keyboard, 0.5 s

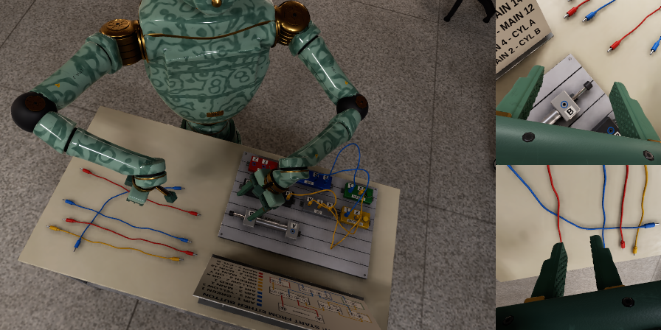R -238 1069 394, -33 94 9, -24 0 -97, 26. L 89 1052 357, -53 82 -23, -39 0 92, 72. Base. Camera 2083, 8 90 42, 100 -9 0

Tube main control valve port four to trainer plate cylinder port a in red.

R> a132 f14 s26 i4 q3 j17 z3 L> a7 f1 s1
